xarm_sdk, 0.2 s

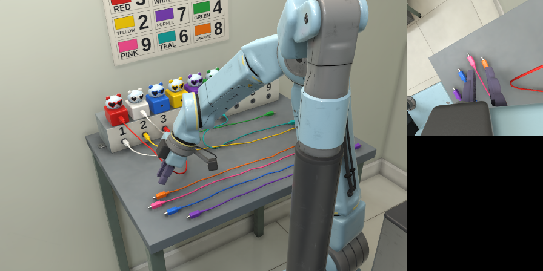R 406 207 75, 15 48 -87, 96 -27 1, 18. Base. Camera -337 468 666, 76 -39 -52, -48 -88 -5
arm.set_servo_cartesian([406.5, 207.2, 74.6, 179.3, -30.0, 74.5])
arm.set_gripper_position(211)
base.move(0.0, 0.0, 0.0)

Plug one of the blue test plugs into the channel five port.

arm.set_servo_cartesian([372.1, 206.1, 57.6, 179.8, -30.2, 85.2])
